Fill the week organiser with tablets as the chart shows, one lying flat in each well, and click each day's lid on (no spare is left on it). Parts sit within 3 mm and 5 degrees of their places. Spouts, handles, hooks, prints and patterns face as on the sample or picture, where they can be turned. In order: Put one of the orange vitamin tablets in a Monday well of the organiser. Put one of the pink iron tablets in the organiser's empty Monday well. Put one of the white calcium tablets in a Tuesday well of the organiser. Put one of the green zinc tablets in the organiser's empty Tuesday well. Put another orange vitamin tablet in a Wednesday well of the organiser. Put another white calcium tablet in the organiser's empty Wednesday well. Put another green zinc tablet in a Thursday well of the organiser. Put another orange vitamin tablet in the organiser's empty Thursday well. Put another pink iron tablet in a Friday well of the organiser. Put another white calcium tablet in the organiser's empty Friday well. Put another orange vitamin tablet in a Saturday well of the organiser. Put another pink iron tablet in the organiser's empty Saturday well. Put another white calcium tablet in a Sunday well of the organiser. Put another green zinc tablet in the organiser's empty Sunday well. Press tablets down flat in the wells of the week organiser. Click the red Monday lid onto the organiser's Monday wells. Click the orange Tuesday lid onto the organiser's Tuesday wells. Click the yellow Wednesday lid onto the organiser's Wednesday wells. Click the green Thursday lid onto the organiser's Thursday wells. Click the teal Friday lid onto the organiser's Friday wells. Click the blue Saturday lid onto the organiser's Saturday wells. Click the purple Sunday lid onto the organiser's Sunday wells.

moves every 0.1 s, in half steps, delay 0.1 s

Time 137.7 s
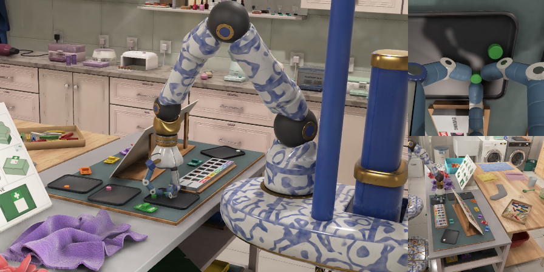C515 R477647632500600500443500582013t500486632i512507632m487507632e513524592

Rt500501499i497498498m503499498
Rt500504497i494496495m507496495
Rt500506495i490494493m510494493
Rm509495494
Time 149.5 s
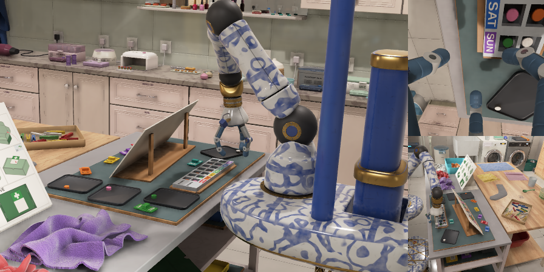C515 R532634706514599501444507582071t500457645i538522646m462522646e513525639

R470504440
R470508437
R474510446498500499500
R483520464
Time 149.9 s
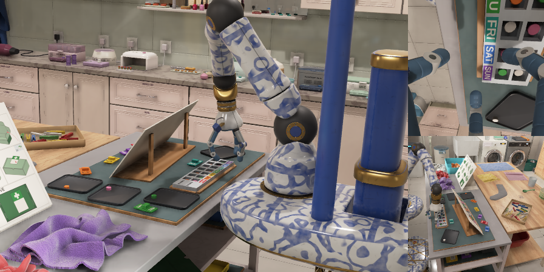C515 R526635693513599502444506582071t500457645i538522646m462522646e513522630

R491528482
R497526494
R499518497
hold
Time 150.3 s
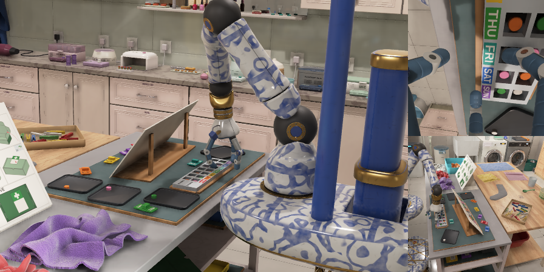C515 R524640689514599501444507582070t500457645i537521646m462522646e511523629

hold
R503504504
R502504505
R503504508i501500501
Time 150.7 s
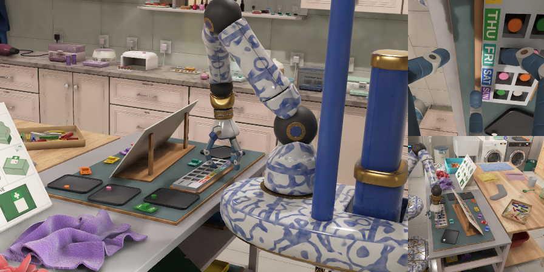C515 R524640689513599501444507582070t500457645i537521645m462522646e511523629

R503504508i501501501
R502498505
R502492501
R503480504i501502501
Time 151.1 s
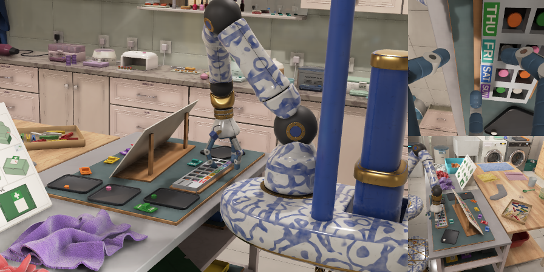C515 R524640690513599501444507582070t500457645i537520645m462522646e511523630

R503472506i500501500e503494486
R504474509
R504482509i499500499
hold
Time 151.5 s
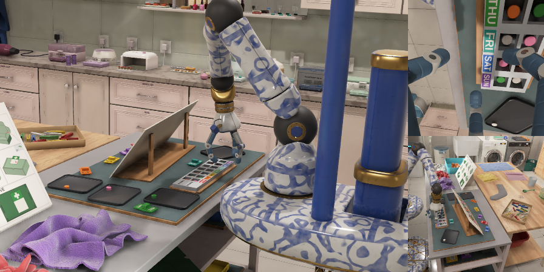C515 R525635691514599501444507582071t500457645i537522646m462522646e512522628

hold
R500500500
hold
R498498499
R491496491
R480496478
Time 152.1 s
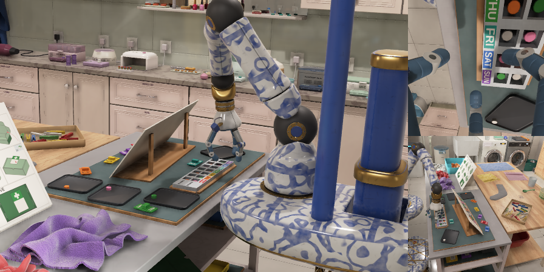C515 R525634692514599501444507582070t500457645i537522645m462522646e512522628

R464500461
R452504448
R451506447
R456510455
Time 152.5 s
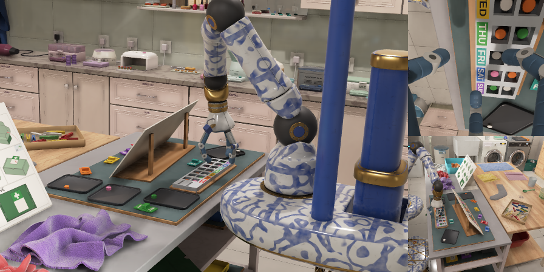C515 R518634685514599501444507582070t500457645i537522645m462522646e512521621

R469518468e484510478
R484526483500500500500
R494526495
R498520499
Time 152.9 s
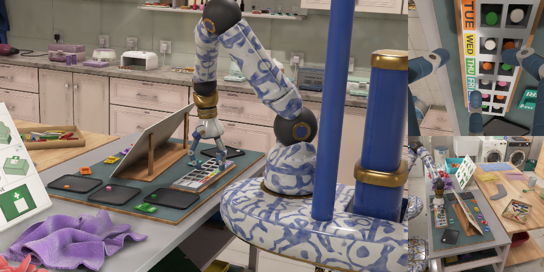C515 R511637678514599501444507582070t500457645i537522645m462522646e510522616

hold
Ri501500501
R500502500
R498502499i502500501
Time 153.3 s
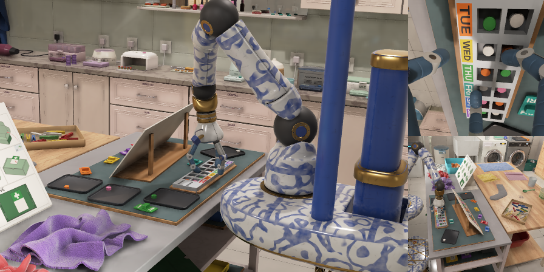C515 R511640677513599501444507582070t500457645i536521645m462522646e509523617

R496502498
R496502498i503500501
R498496499
R500490500i504501502
